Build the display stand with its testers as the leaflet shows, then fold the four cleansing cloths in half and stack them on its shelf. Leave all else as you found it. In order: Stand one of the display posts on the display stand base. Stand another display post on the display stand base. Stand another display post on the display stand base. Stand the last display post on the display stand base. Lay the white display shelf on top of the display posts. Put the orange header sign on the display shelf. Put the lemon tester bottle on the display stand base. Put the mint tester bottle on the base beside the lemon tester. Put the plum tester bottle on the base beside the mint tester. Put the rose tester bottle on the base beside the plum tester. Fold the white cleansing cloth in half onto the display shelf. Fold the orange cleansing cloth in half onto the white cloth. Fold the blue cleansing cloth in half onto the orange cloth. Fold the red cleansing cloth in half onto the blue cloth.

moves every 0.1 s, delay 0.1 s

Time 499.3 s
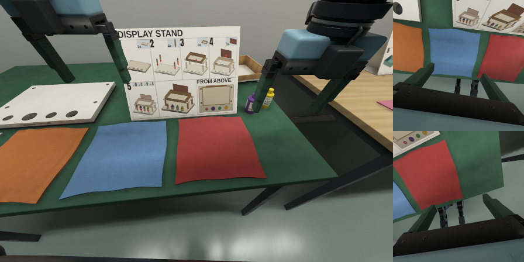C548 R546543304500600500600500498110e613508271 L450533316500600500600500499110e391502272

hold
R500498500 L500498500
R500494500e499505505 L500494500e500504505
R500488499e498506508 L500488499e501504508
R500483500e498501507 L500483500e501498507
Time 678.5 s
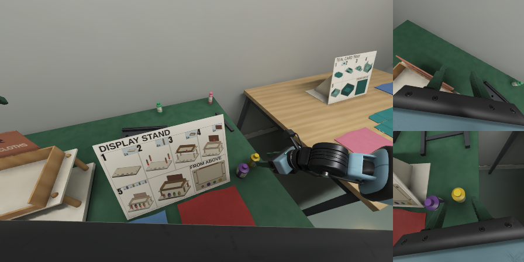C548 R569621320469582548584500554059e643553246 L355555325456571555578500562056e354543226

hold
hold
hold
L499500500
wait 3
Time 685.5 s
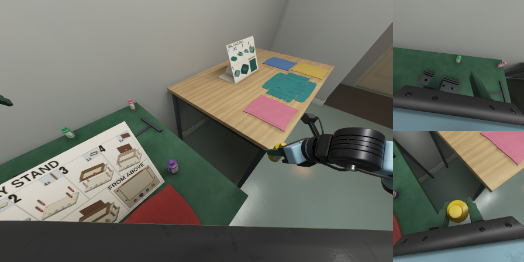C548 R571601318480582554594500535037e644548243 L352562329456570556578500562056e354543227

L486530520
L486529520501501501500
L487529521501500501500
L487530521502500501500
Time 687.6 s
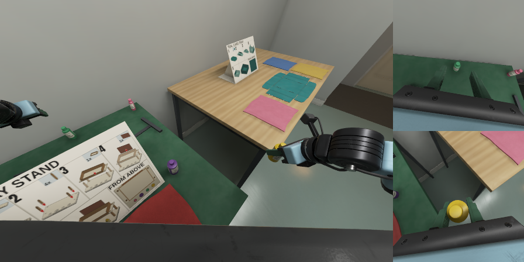C548 R571601318480582554594500535037e644548243 L341588347454567558579500562056e356541239

Re500502500 Le499492501
hold
Re500501500 Le501493501
L500502499
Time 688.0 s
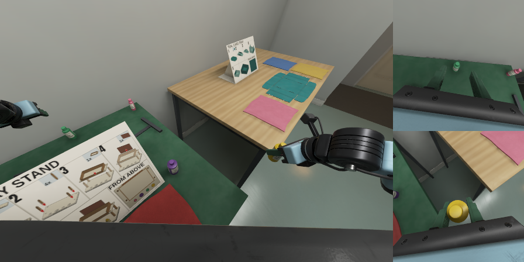C548 R571601318480582554594500535037e644548243 L341587347455567559579500561056e356538239

hold
hold
hold
L499506502
L498512504
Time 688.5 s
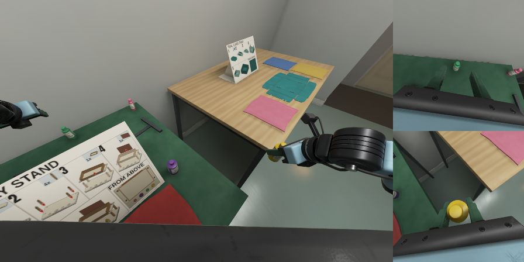C548 R571601318480582554594500535037e644548243 L341587347455567559579500561056e356537239

L497519506
L496524508e502500513
Re500502499 L495526509501499500500e503504515
L495526509e504506515
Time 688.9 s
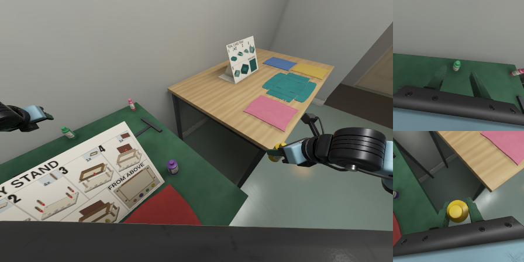C548 R571600317480582553594500535037e644548242 L339596349454567559579500561056e357536244

L495525509e505504516
L495529508e505508516
L495525509e505509515
L496526508500500501500e505511514
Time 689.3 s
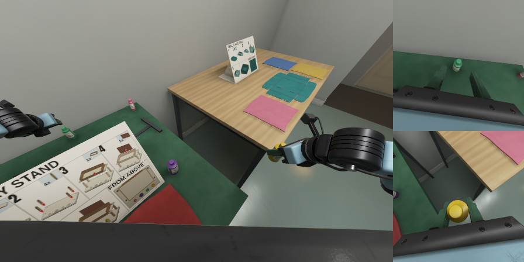C548 R571601318480582554594500535037e644549243 L337608354454566559579500562056e360540252

L497521507e505509513
L498515505
L498505503501500500500
L500503500
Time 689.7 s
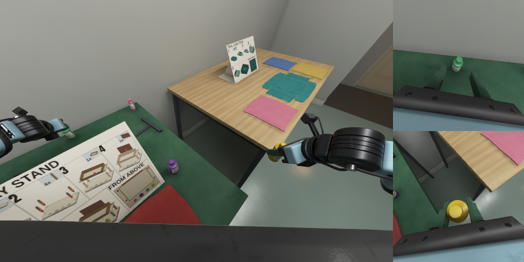C548 R571601318480582554594500535037e644549243 L336616357454566559579500561056e361543256

hold
hold
L498503502
L495507505500500500497
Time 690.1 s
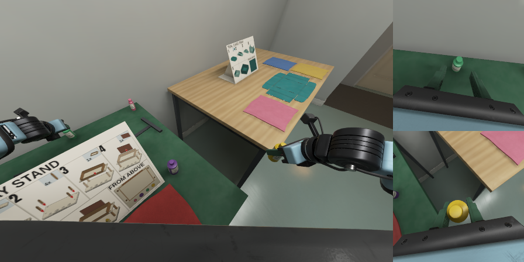C548 R571601318480582554594500535037e644549243 L336617357454566560579500561056e361543256

L493512509e505509511
L491515512e506515511
L491516512e508513516
L491515512e509511515
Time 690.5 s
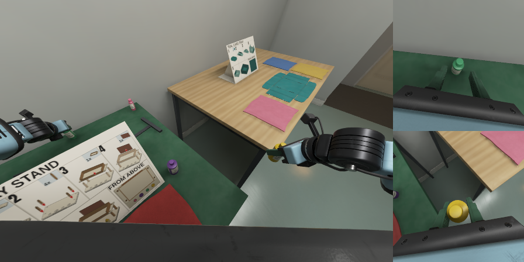C548 R571601318480582554594500535037e644549243 L332623361454566559579500561053e364547262

L493511510e507512512
L495510506
L497504504
hold
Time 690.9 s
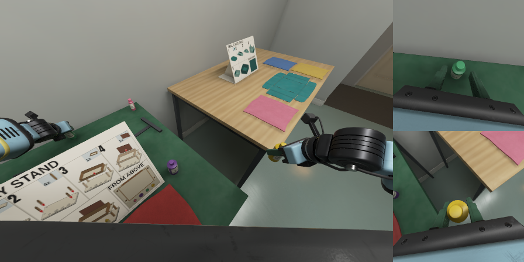C548 R571600318480582554594500535037e644549243 L330627364454566559579500561053e367551266

hold
hold
hold
L500501499e501496503
Le503491506
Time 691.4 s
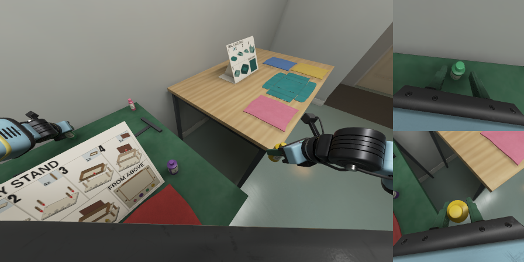C548 R571601318480582554594500535037e644549243 L330627364454566559579500561053e367550266

Le504490507
Le504491507
Le504491508
L499501500e505491508
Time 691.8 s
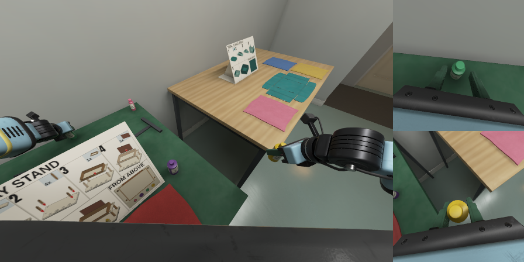C548 R571601318480582554594500535037e644549243 L330627364454566560579500561053e369546269

L500500500e504493507
Le503494504
hold
hold
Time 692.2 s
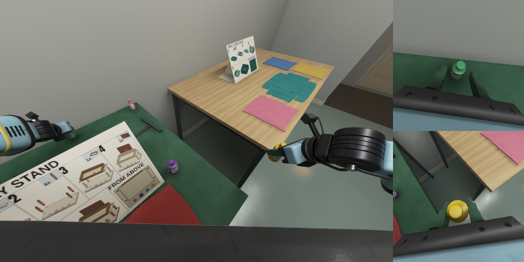C548 R571601318480582554594500535037e644549243 L330627364454566560579500561053e370544271

hold
L499502501
L497503503e501507501
L496505505
L495507505
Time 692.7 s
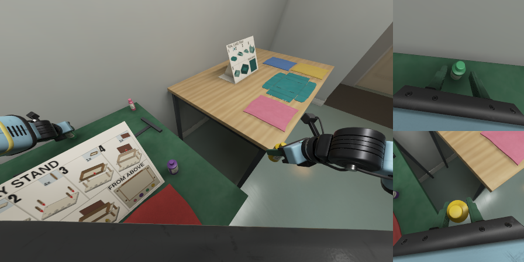C548 R571601318480582554594500535037e644549243 L329628365454566560579500561053e370546272

L496507506
L495507506e506511507
L495508506e506513506
L496508506500500501497e506513506
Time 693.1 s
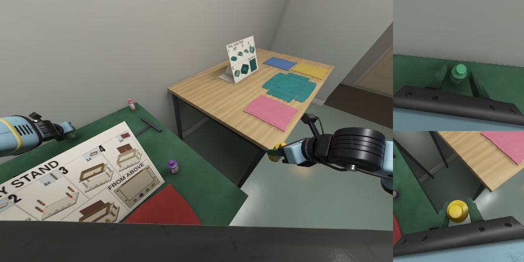C548 R571601318480582554594500535037e644549243 L327631368454566560579500561053e373551275

L496506505e506510505
L497503504e504508503
L499501502
hold
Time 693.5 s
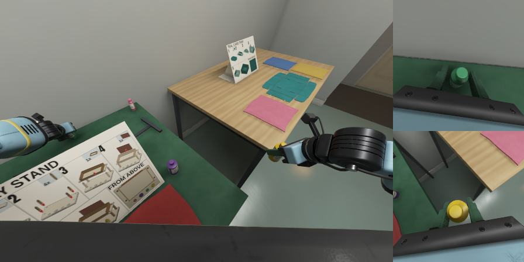C548 R571600318480582554594500535037e644549243 L326633370454565560579500561050e375554277

hold
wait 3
L500500500500500500468
hold
hold
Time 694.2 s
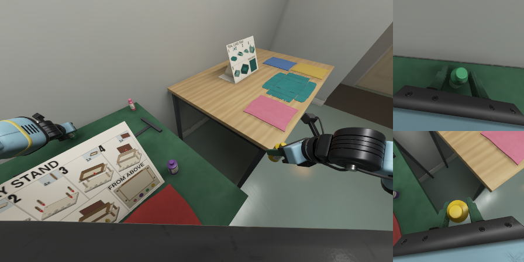C548 R571601318480582554594500535037e644549243 L326633370453565560579500561036e375554277

hold
hold
hold
L501491498
L502481497e488489487
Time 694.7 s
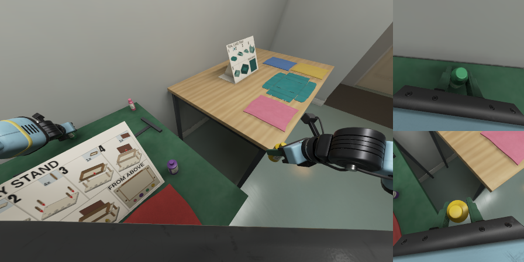C548 R571601318480582554594500535037e644549243 L326632369453565560579501561032e374553276

L504469495e481486477
L507461491e477485470
L510457487
L512458484
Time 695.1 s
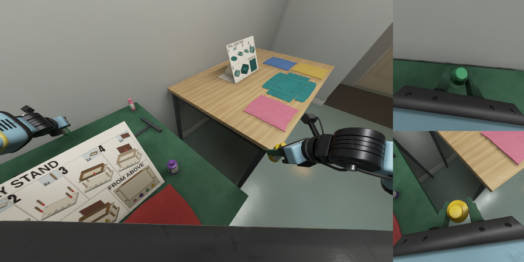C548 R571600318480582554594500535037e644549243 L329616366453565559579501561032e365546264

L514462482500500499500
L515462481
L515462481
L514462481
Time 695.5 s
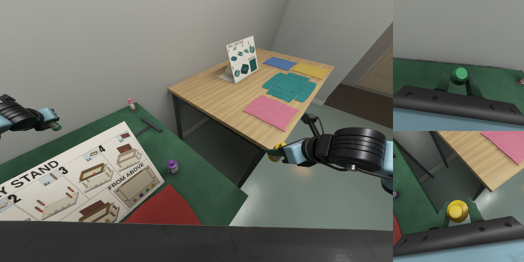C548 R571601318480582554594500535037e644549243 L335600358454566560579500562032e359542250

L514462481
L515463482
L518464483500501500500
L521464483500502500500
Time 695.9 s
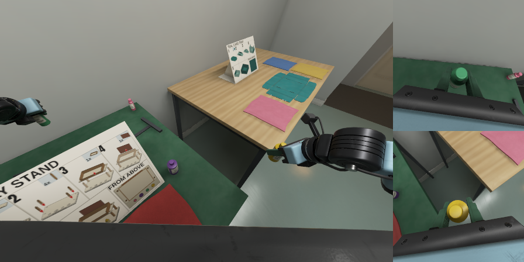C548 R571601318480582554594500535037e644549243 L342583350454565560579500561032e356541240

L524466483500503499500
L526467483499504499500
L528468484499504500500
L528469485500504500500
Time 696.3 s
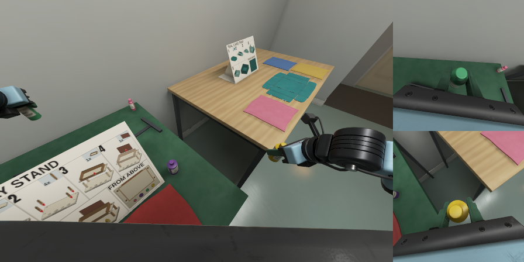C548 R571601318480582554594500535037e644549243 L352569342457566562582500557032e355541234

L528469485500504500500
L529470484500504500500
L532473485499504500500
L536479486499505500500
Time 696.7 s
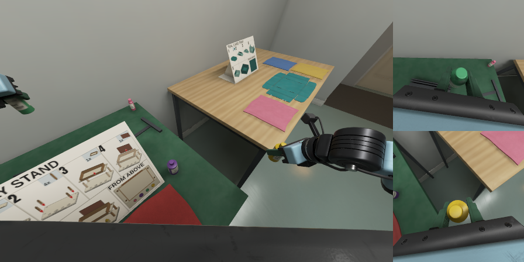C548 R571601318480582554594500535037e644549243 L365556336461565565585500552032e355541232

L541487488500507500500
L544494489500508499500
L546498490499508499500
L545499491499508500500
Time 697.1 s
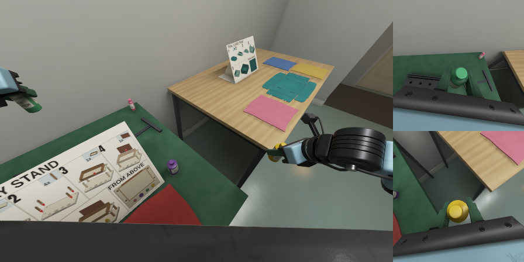C548 R571601318480582554594500535037e644549243 L383552331468566568590500543032e355539235

Re500501500 L545500491500508500500e503489510
L545500490500508500500
L545499490500508500500
L545502490499508500500
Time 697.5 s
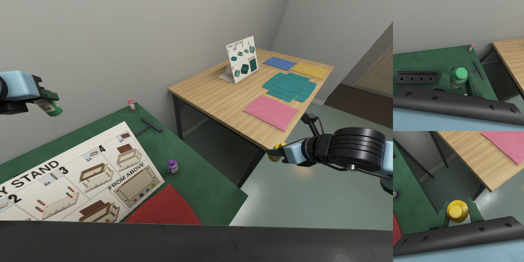C548 R571601318480582554594500535037e644549243 L403552327476566572595500532032e357534240

L545500491500508500500
L544500491500508500500e508482520
L536500492500507500500
L525500494500505499500
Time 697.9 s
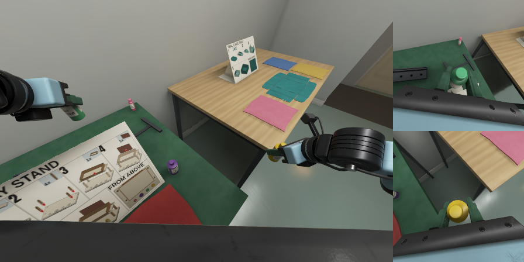C548 R571601318480582554594500535037e644549243 L421552323484565574598500521032e360527249

L513500497
L504500499
hold
hold
B499500501
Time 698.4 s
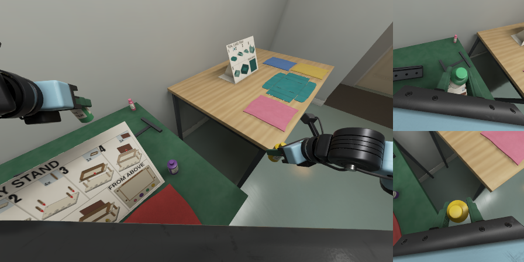C548 R571601318480582554594500535037e644549243 L424552322486566574598499519032e361526251

B494503509
B485508523
B473513540
B463518554
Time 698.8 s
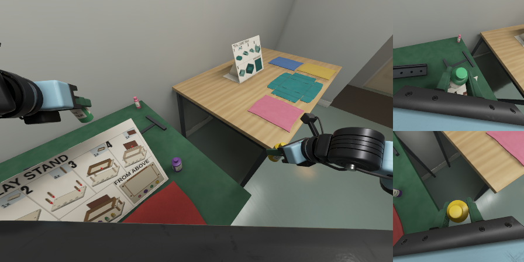C548 R570601318479582553593500536037e643549242 L424552322486566574598500519032e360526249

B457520562
B454521567
B453521569
B455521566
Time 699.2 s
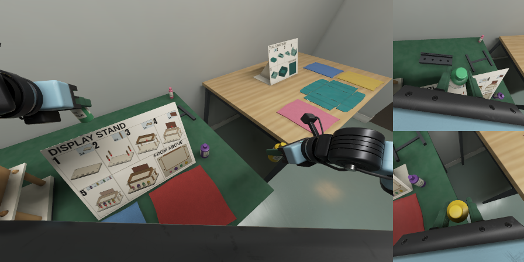C548 R571601318480582554594500535037e644549243 L424552322486566574598499519032e361526250

B461518557
B470514545
B480509530
L503500503499500501500 B492504513
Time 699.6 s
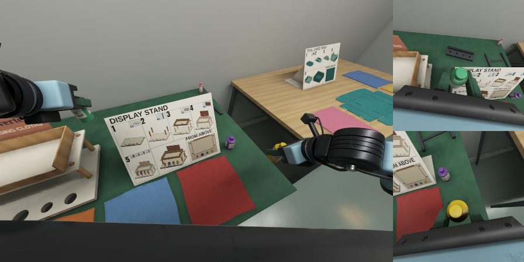C547 R571600318480582554594499535037e645549244 L424552322487565574598499519032e362527252

B499502503
B500505503
B498509506
B496513510
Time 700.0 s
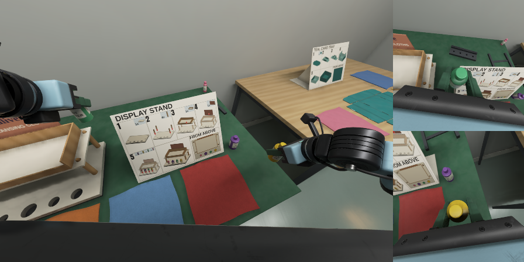C548 R570601318480582553593500535037e643549242 L424552322486566574598500519032e361526250

B494517512
L500500500 B493521515
B492524517
B492526519
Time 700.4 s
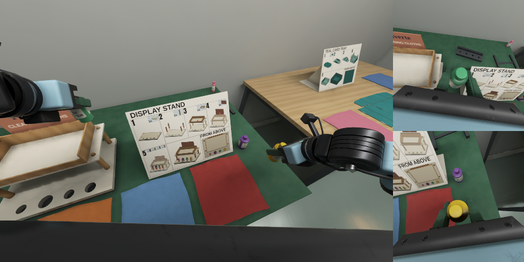C548 R571601318480582554594500535037e644549243 L424552322486566574598500519032e361526251

B491529521
B490531523
B489533525
B488535526
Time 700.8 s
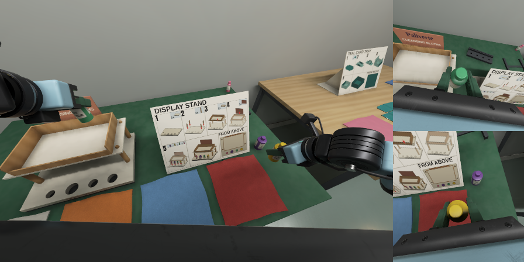C548 R571601318480582554594500535037e644549243 L424552322486566574598500519032e361526251

B488537527
B488538527
B488538528
B487538528
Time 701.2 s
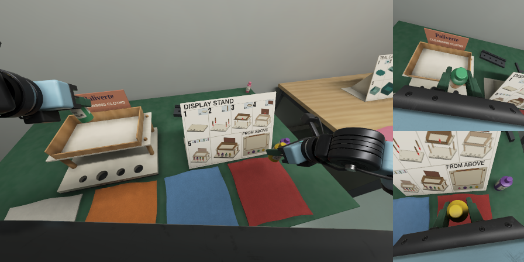C548 R571601318480582554594500535037e644549243 L424552322486566574598500519032e361526251

B487538528
B488538528
B488537527
B488536527
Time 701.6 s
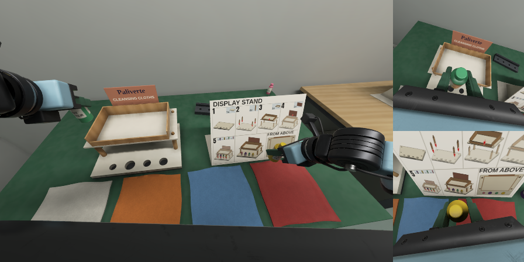C548 R571601318480582554594500535037e644549243 L424552322486566574598500519032e361526251

B489534526
B490532524
B491529521
B492527519
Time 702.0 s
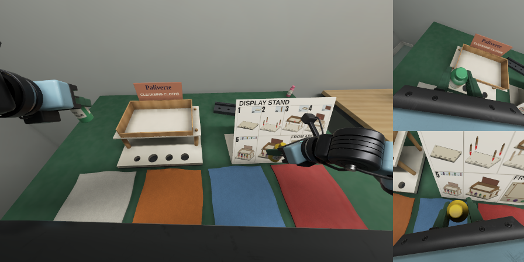C548 R571601318480582554594500535037e644549243 L424552322486566574598500519032e362526251

B492524518
B493521516
B494518513
B496514510
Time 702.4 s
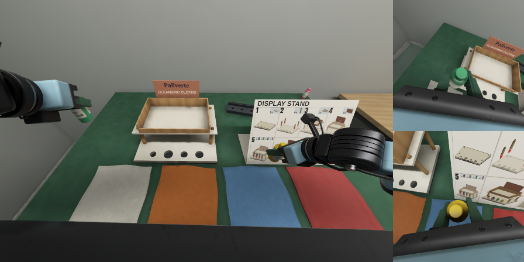C548 R571601318480582554594500535037e644549243 L424552322486566574598500519032e361526251

B497510507
B498506505
hold
hold
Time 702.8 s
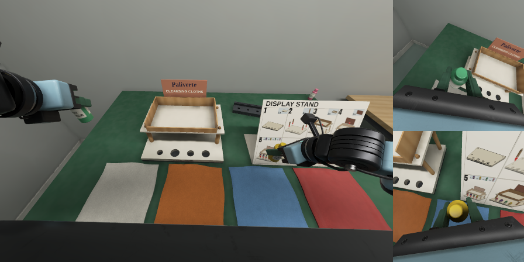C548 R571601318480582554594500535037e644549243 L424552322486566574598500519032e361526251

hold
hold
hold
hold
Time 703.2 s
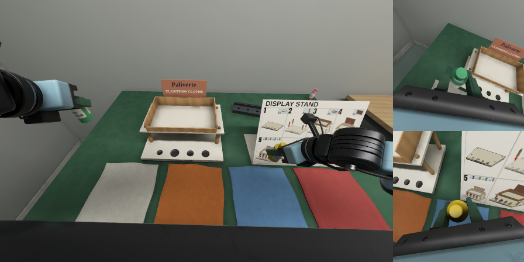C548 R571601318480582554594500535037e644549243 L424552322486566574598500519032e361526251

hold
hold
R493502502500501500500 L501506500500501500500
R484505504500502500500 L502511501500502500500
R475508506500503500500 L501513502500502500500
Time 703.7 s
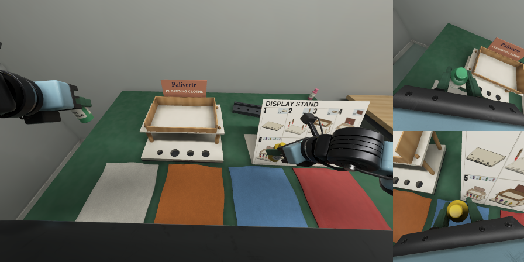C548 R569601318480582554594500535037e642551247 L424554322487566574598500518032e361527251

R472509507500504500500 L501508502
R480506504500503500500
hold
L500500499
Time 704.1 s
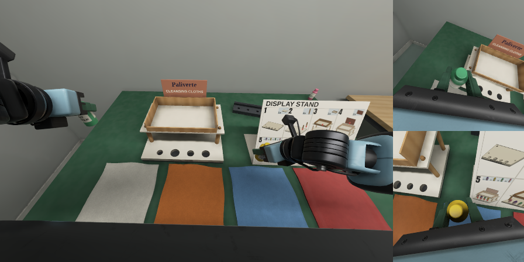C548 R560604320483582555595500530037e638554256 L425556323488566574599500517032e361528251

hold
R499500500 L500501500
R493502502500501500500 L501505503500501500500
R485505504500502500500 L503511505500502500500
